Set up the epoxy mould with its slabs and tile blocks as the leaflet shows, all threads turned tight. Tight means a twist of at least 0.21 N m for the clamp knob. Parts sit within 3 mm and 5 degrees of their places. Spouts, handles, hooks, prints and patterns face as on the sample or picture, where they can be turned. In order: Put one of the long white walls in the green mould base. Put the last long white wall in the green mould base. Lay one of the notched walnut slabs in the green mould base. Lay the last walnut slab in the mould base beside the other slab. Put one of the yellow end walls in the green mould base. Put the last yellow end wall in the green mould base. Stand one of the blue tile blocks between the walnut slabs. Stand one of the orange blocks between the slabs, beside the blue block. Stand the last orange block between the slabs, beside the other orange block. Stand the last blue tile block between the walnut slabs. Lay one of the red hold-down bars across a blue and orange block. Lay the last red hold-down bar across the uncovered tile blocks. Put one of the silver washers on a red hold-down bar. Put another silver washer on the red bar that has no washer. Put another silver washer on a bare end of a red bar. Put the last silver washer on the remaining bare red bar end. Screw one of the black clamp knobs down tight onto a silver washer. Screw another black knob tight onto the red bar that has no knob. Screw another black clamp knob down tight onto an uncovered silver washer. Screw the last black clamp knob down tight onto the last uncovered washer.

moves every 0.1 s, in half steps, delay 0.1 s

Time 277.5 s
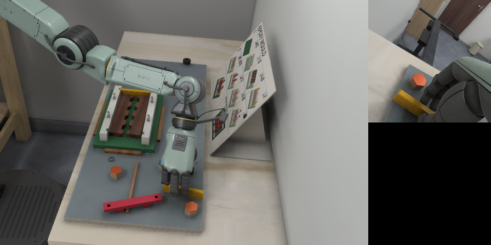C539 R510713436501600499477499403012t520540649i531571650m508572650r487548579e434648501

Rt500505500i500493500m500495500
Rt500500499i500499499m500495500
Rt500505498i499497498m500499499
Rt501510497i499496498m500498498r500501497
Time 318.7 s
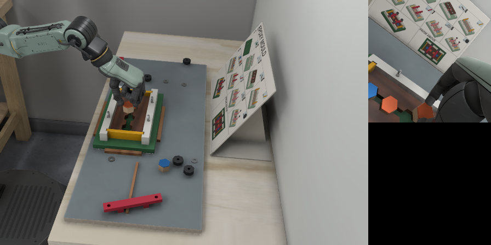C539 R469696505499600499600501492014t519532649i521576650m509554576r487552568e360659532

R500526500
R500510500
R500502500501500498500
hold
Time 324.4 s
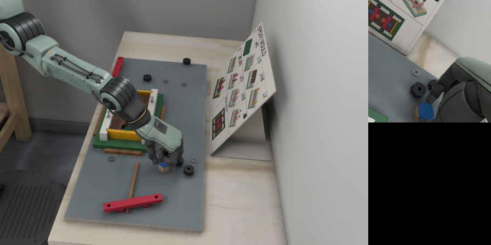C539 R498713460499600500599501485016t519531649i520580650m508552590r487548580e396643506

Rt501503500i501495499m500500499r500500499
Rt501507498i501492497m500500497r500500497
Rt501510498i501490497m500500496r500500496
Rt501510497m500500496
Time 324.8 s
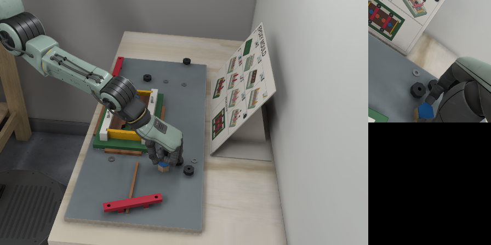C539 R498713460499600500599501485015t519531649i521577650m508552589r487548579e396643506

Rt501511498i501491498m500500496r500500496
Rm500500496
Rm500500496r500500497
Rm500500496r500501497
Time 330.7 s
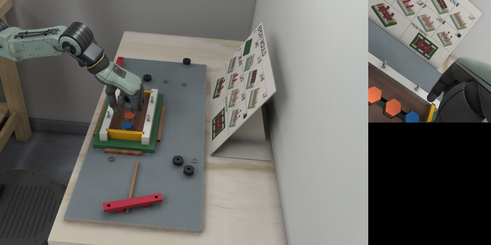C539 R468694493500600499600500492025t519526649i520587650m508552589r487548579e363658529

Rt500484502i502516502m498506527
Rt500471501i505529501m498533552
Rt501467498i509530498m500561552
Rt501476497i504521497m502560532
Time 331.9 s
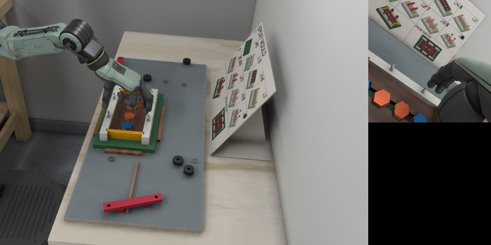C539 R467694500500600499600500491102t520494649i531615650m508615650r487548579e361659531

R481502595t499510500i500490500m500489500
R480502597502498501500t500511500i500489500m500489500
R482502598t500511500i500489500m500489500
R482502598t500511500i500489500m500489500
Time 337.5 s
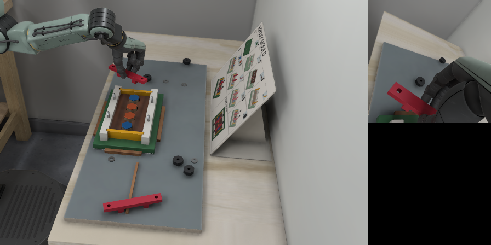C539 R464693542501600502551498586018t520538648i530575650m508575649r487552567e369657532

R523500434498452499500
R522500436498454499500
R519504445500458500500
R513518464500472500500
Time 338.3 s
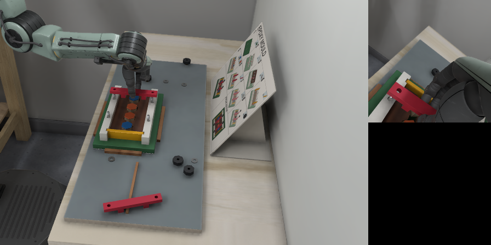C539 R470697523500600502507498600018t520538648i530575650m508575649r487552567e393648521

hold
R498506499
R496512499501502503500
R496514500
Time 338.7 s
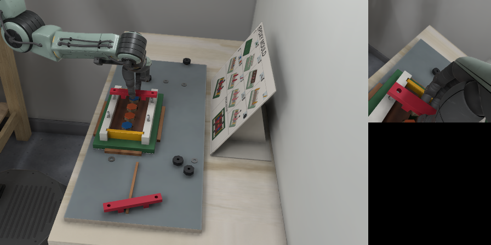C539 R470698523500600502507498600018t520538648i530575650m508575649r487552567e392648521

R497512501
R500508500
R500504500
hold
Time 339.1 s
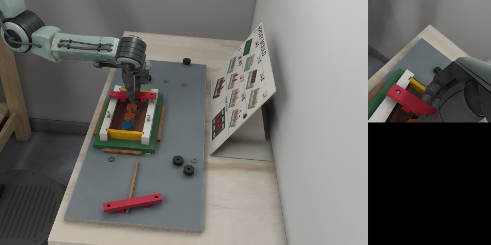C539 R469700523500600502508498600018t520538648i530575650m508575649r487552567e392649521

hold
R500496500
R500490500
R500486500
R500486500
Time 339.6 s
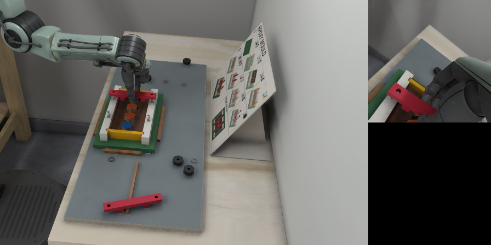C539 R469699523500600502508498600018t520538649i530575650m508575649r487552567e392649521

hold
hold
hold
R502498501499498504500
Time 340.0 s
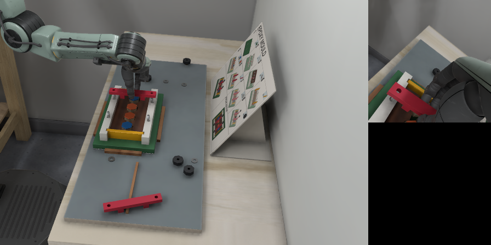C539 R469698523500600502508498600018t520538649i530575650m508575649r487552567e392649521

R501498503498496506500
R503498503496494505500
R504498501496494505500
hold
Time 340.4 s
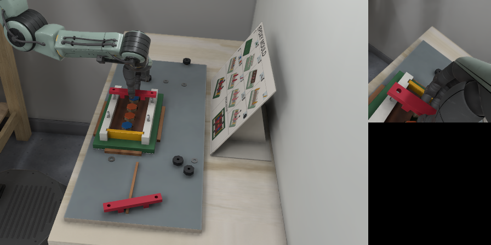C539 R470697524495600499504501600018t520538649i530575650m508575649r487552567e395647521

R500500500499498502500
R500500500499500502500
hold
hold
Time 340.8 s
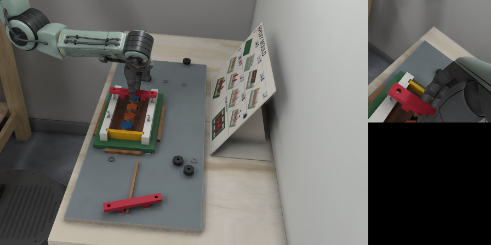C539 R470697523494600499503501600018t520538649i530575650m508575649r487552567e396647521

R499502502
R497508501501500498500
R497512501
R498512499
R500508500
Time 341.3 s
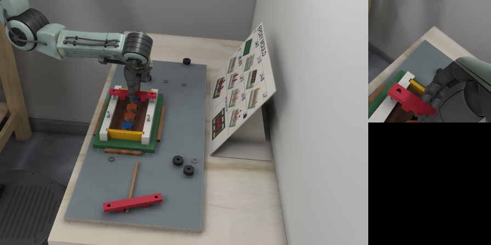C539 R470699524495600499503501600018t520538649i530575650m508575649r487552567e395647521

hold
Rt499509497i500495498m500496499
hold
hold
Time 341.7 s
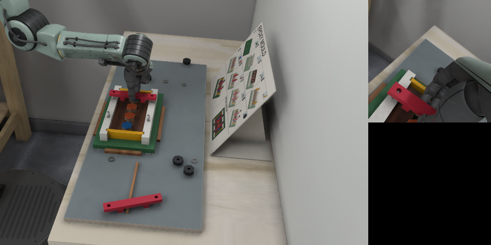C539 R470700524495600499503501600018t520537648i531575650m508574649r487552567e395647521

R499500497505500498500
R500502494510500497500
R500508494507500498500
R501512498
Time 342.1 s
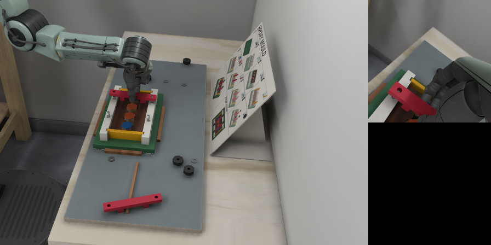C539 R470700523496600503504497600018t520538648i531575649m508575650r487552567e395647520

R499512502496500500500
R500508504489500500500
R500504504
hold
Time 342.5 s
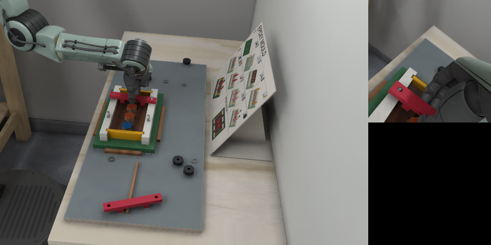C539 R470703523496600500504500600018t520538648i531575649m508575650r487552567e395647521

hold
R500496500
R500494500
hold
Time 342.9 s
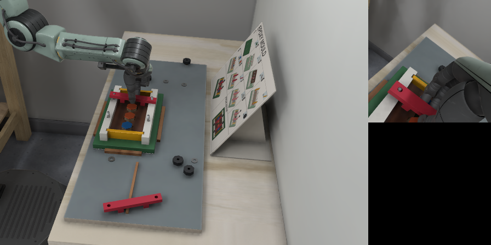C539 R470703523496600499504501600018t520538648i531575649m508575650r487552567e395647521

hold
R499492497508500497500t501509498
R498488495513500494500
R498498495
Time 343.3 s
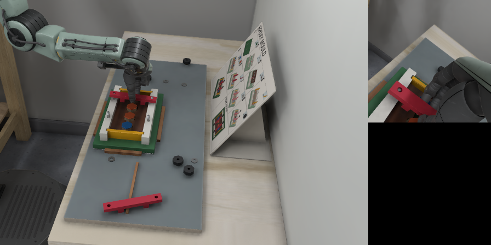C539 R470701523498600503504497600018t520538648i531575649m508575650r487552567e394647520

R498510499
R501512503496500500500
R500508504490500498500
R500502504492500499500
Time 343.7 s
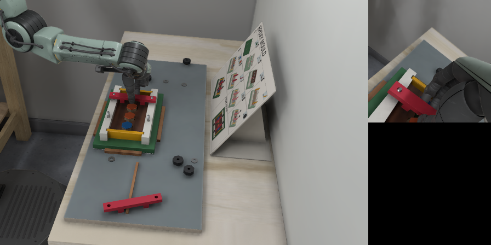C539 R470703523499600504504496600018t520538648i531575649m508575650r487552567e394648520

hold
hold
hold
R498500499499500497500
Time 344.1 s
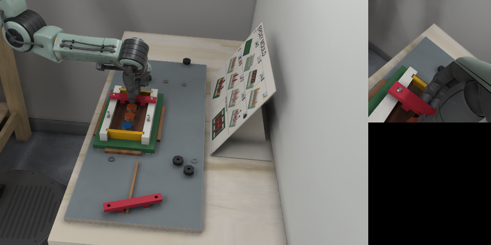C539 R470703524499600500504500600018t520538648i531575649m508575650r487552567e393648521

R498502499500500494500
R498506499500500496500
R500508500t500507498i499496499
Rt500502500i500499500m500499500
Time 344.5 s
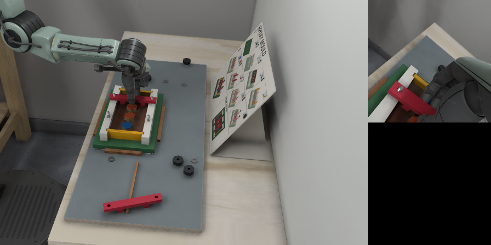C539 R470704523502600500504500600018t520538648i531575649m508575650r487552567e392649521

R500500500t500499500i500501500m500501500
hold
Ri500501500m500501500
Rt500499500i500501500m500501500
Rt500497500i500503500m500503500
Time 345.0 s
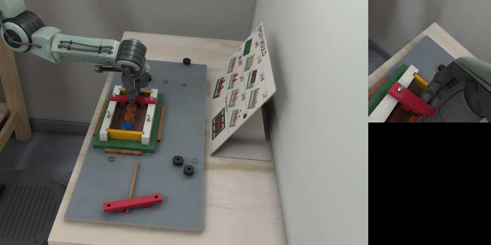C539 R470704523502600500504500600022t520536648i531576650m508576650r487552567e392649521

Rt500495500i500505500m500506500r500498504
Rr500497507
Rr500497508
Rr500499507
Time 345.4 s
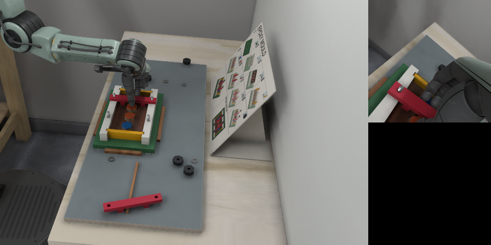C539 R470704523502600500504500600031t520531648i531581650m508582650r487549572e392649521

R500496500r500499505
R500478500r500500504
R501460496500502500500t500498500i500502500m500501500
R501458479500516500500
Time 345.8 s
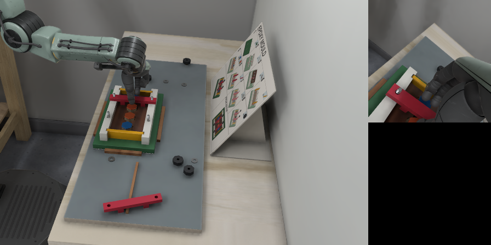C539 R470701523502600500504500600032t520531648i531581650m508582650r487548579e392649521

R502466460502534501500
R503480446502544501500
R505494440500548500500
R505502440500548500500
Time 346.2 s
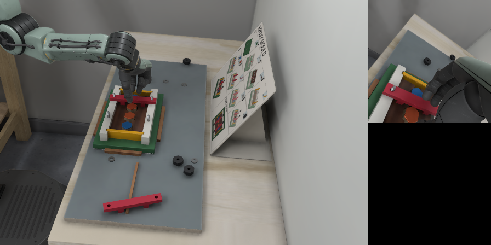C539 R471695512502600500535499594035t520529648i531583650m509583650r487549579e387650518

R505502440500548500500
R506500438500550500500
R504500439500550500500
R504500439500548500500
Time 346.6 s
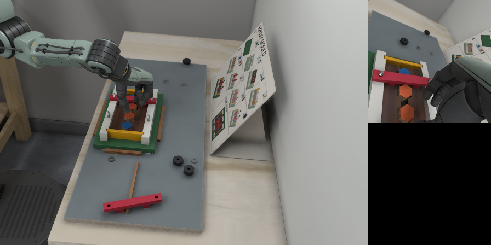C539 R472695500501600500564499577035t520529648i531583650m509583650r487549579e383651517

R505500440500548500500
R505500440500550500500
R505500440498550499500
R505500440498548499500
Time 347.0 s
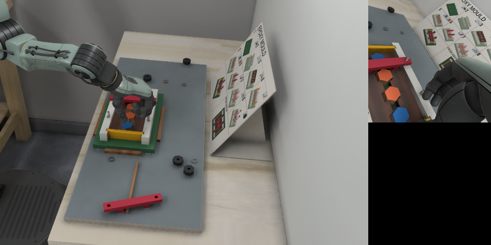C539 R473695487501600501588499548035t520529648i531583650m508583650r487549579e379653516

R505500440498548499500
R505500440498550499500
R505502440500550500500
R505502440500548500500
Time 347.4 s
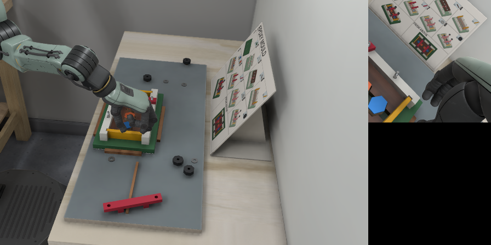C539 R474695473501600501599499511035t520529648i531583650m508583650r487549579e377653516

R505500440497548501500
R505500440497550501500
R505500440498550499500
R505500440498548499500
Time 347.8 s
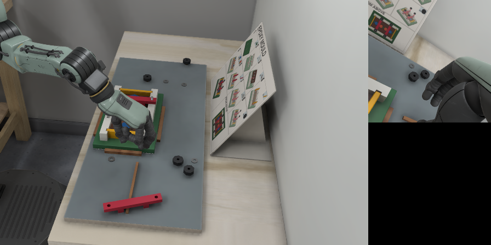C539 R475695460501600501596499474035t520529648i531583650m508583650r487549579e377653514

R505500440499548502500
R507500441499550502500
R507500441497550501500
R507498441497548501500
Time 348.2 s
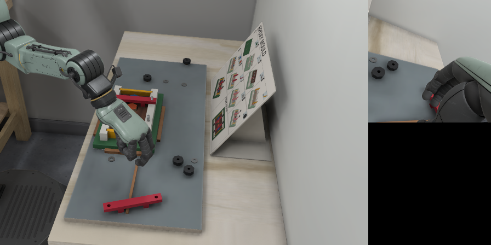C539 R477695446501600501580500440035t520529648i531583650m508583650r487549579e381651512

R505500440499548502500
R505500440499550502500
R507502443497550501500
R508512445497546501500
